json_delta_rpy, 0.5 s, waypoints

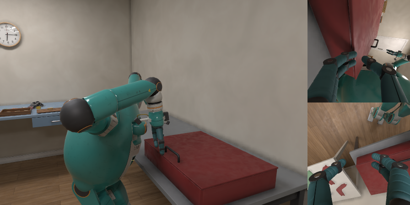R 309 -284 280, 13 5 -99, -30 95 1, 61, tips 0 -40 145, 12 39 147, -12 39 146. L 220 334 126, 31 -87 -40, 19 -35 92, 11, tips 0 16 145, 12 -12 146, -12 -13 146. Base. Camera 432 -1102 608, -18 97 -18, 98 18 0

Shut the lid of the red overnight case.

{"right": {"position": {"x": -0.1, "y": 0.0, "z": 0.4}, "rotation": {"roll": 0.0, "pitch": -0.1, "yaw": 0.0}, "thumb": {"thumb_x": 0.0, "thumb_y": 0.4, "thumb_z": 0.0}, "index": {"index_x": 0.0, "index_y": -0.1, "index_z": 0.1}, "middle": {"middle_x": 0.0, "middle_y": -0.1, "middle_z": 0.1}}, "left": {"position": {"x": -5.6, "y": 7.1, "z": -4.5}, "rotation": {"roll": 0.5, "pitch": -0.7, "yaw": 0.3}, "grip": 0.10, "index": {"index_x": 0.0, "index_y": -2.3, "index_z": 0.7}, "middle": {"middle_x": 0.0, "middle_y": -0.5, "middle_z": 0.2}}, "base": {"forward": -0.1, "left": 0.1, "turn_left": 0.0}}
